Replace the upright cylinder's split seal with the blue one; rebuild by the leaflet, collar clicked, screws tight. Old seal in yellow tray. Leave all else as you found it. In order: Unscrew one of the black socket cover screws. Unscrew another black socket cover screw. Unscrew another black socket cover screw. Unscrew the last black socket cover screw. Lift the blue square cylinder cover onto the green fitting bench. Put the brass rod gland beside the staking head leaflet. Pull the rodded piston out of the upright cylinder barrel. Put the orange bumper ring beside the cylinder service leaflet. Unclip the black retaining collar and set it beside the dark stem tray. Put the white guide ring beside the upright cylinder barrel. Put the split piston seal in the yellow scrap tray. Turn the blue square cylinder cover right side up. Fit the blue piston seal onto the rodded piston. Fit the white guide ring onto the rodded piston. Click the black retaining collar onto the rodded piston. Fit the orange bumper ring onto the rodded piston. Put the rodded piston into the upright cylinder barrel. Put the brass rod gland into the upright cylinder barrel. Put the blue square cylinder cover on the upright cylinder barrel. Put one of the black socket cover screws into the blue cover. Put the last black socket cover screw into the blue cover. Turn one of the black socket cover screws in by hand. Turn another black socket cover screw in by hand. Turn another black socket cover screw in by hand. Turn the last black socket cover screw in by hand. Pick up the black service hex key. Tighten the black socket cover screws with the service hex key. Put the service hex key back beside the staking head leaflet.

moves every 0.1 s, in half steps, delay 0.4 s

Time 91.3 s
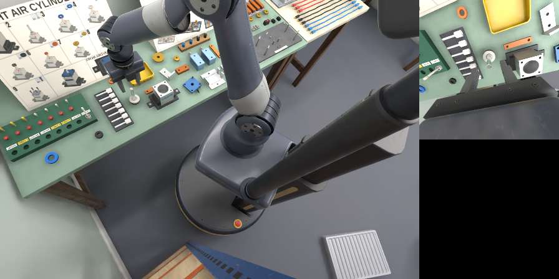C566 R450678376500600500582500558050e508561352

hold
hold
R502516499
R502536499
R502564499
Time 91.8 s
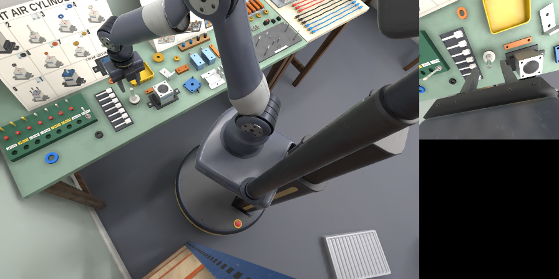C566 R450678376500600500582500558050e508561352

R503580498
R504568500500498500500
R503542501
R501522502
R500512500
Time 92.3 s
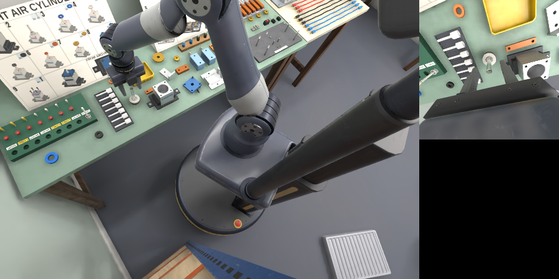C566 R450688376500600500582500558050e500567355

hold
hold
R503498501498500501460
R503498501498500501460
R503498501500500500460
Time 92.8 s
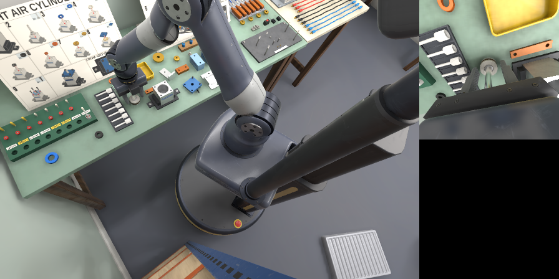C566 R450697376500600500581500558050e496570357

R502498499500500500461
hold
hold
hold
hold
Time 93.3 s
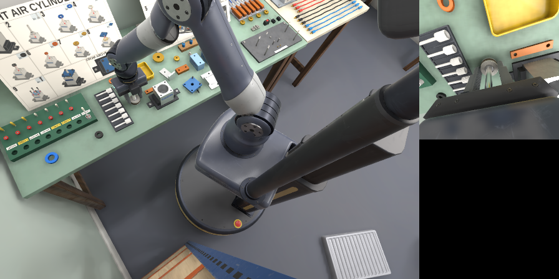C566 R450697376500600500581500558038e497570357

hold
hold
R503496501
R503480501
R503458501
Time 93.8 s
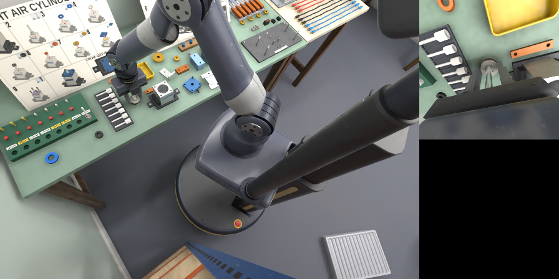C566 R450697376500600499581501558038e497570357

R502428499
R502408499
R503416498
R509444492
R523476469
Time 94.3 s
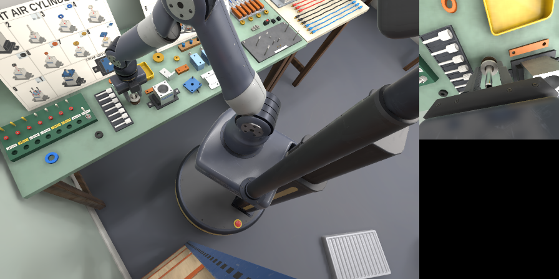C566 R450691376500600499581501558038e502565355

R538502444
R546532432
R546560435
R532586453
R516594477
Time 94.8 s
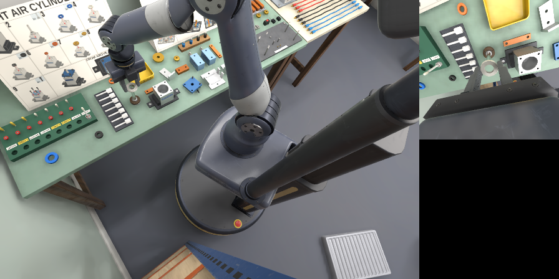C566 R453676371499600499581501558038e512558349

R507576493
R503548498
R501524502
R501512502500500500512
hold
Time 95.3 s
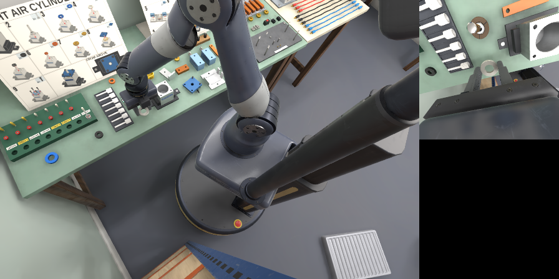C566 R462695359500600499581500558038e502564348

hold
hold
hold
hold
hold
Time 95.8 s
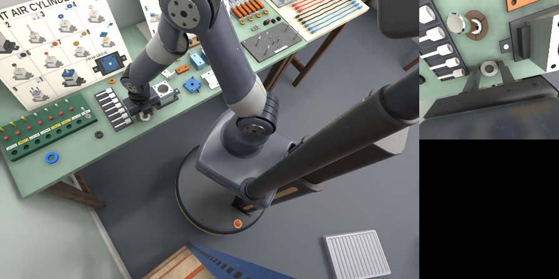C566 R461701359500600499581500558050e499566349

R502484499
R503466501
R501438502
R497418507
R486412523
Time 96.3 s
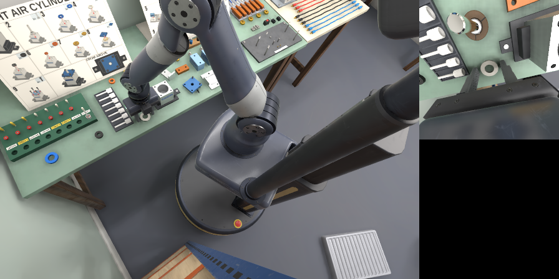C566 R461700359500600499581500558050e500566349

R475422542
R463444560
R457468566502500499500
R465494553
R480510535
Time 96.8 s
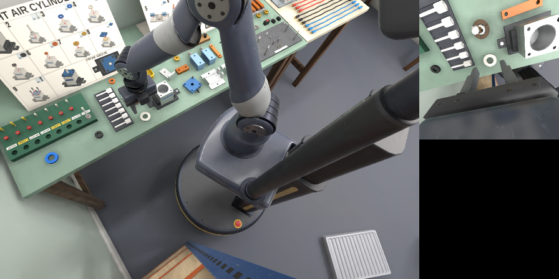C566 R459682362500600499581501558050e512558347

R490512518501500502500
R495506508
R499500503
hold
hold
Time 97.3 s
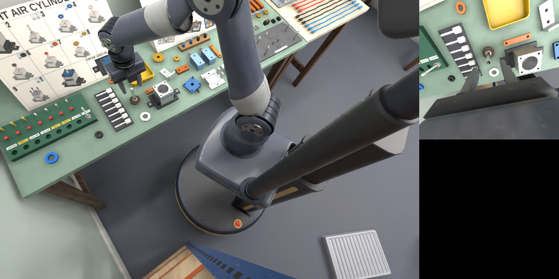C566 R451677375500600500581500558050e508561352

hold
hold
hold
R502518499
R502542499
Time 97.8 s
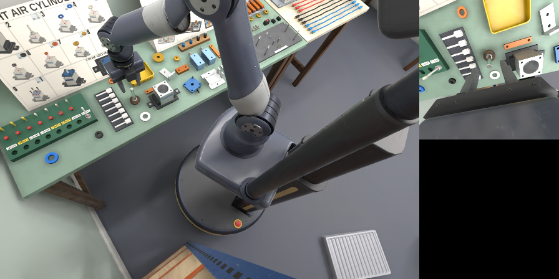C566 R450678376500600500581500558050e508561352

R503572501
R504590500
R503576501
R502548499
R502524499
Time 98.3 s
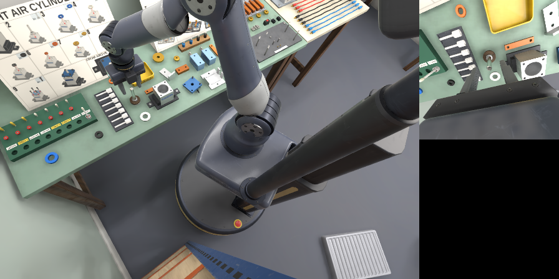C566 R450684376500600500581500558050e503565354

R502510499
R501502502
R501500502
hold
R502498499500502500460
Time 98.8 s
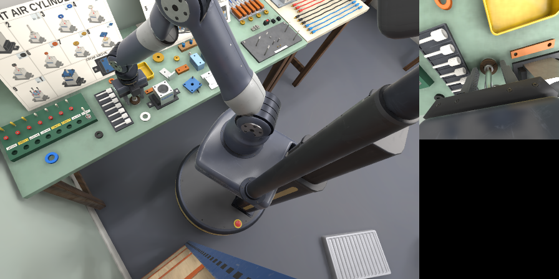C566 R450699375500600500581500558050e496571357

R502498499500502500460
R502498499500500500460
R503500501500498500490
R503500501498500501490
R503498501498500501490
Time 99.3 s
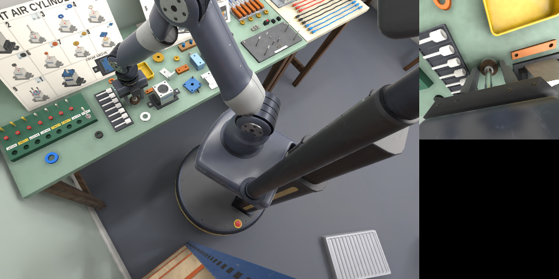C566 R450699375500600500582500557041e496571357

R503500501500500500500
hold
hold
hold
hold
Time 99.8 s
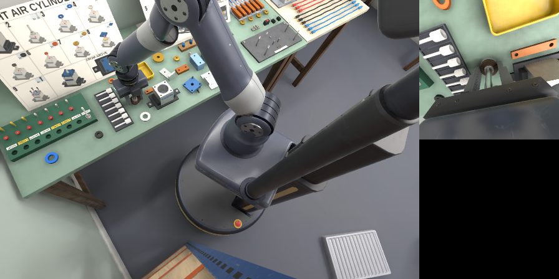C566 R450699375499600500582501558039e496571357

hold
hold
R500480500
R500456500
R502424499
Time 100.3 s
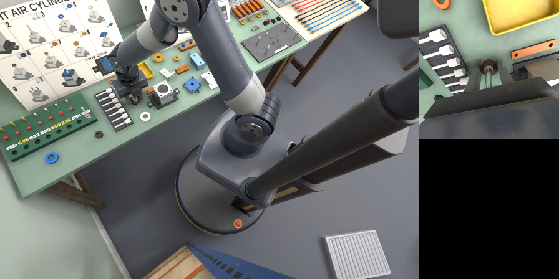C566 R451699375500600500582500558039e496571357

R503404501
R502410503
R502432511
R501462538
R500488569
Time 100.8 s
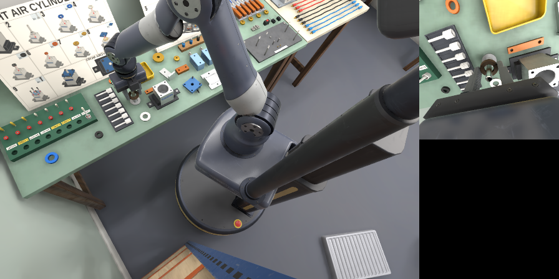C566 R450685375499600500582501558039e504564354

R499510591
R499524601
R500548595
R500566581
R499560550
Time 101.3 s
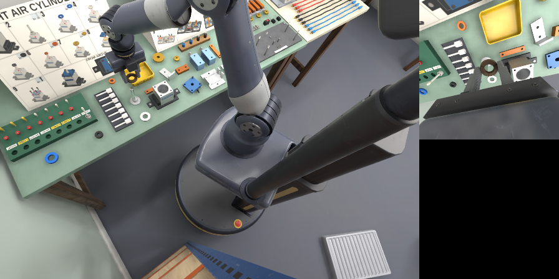C566 R450676389500600499582501558039e507563358

R500544526
R501524509
R502512503
hold
R502500499
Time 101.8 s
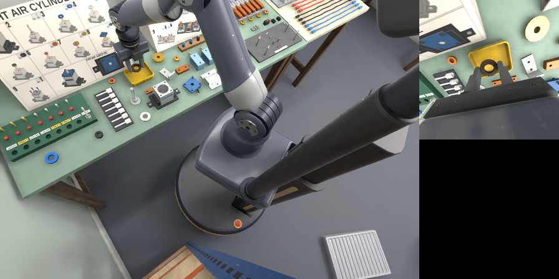C566 R449690406500600499582501558039e500573371

hold
hold
hold
hold
hold
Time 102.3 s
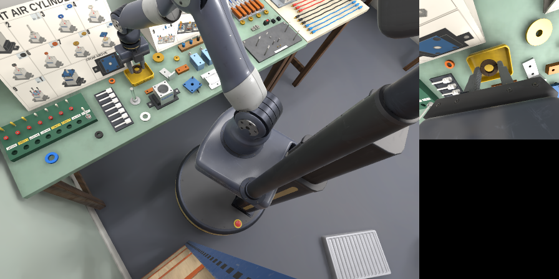C566 R450692407500600500582501558039e500574371

R502502499
R506514498
R509528496
R509532496
R503528498
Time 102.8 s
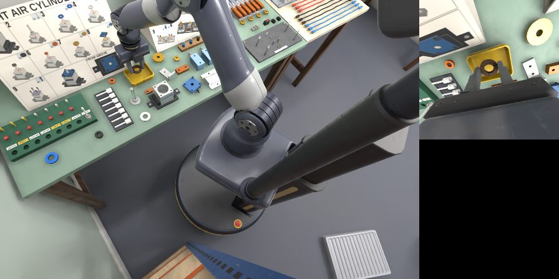C566 R450692407499600500582501558039e499574371

R502518499
R500510500500500500510
R502502499500500500507
hold
hold
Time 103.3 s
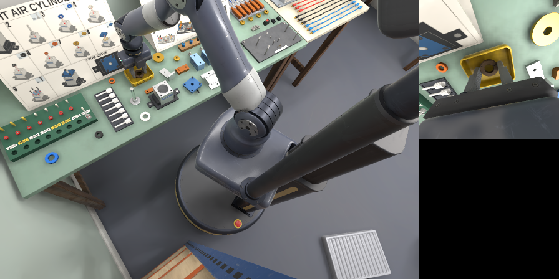C566 R451699406500600500582501558039e497577373

hold
hold
hold
hold
hold
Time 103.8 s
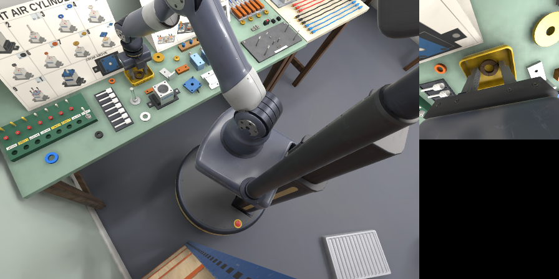C566 R451700406500600500582500558046e497578373

hold
hold
hold
hold
hold
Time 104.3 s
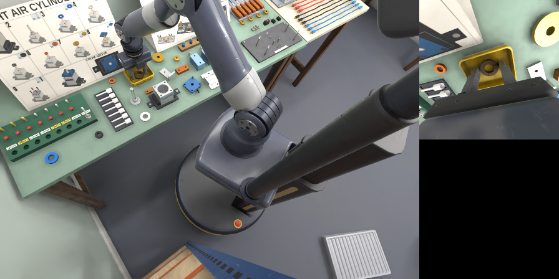C566 R451700406500600500582500558046e497578373

hold
hold
hold
hold
hold
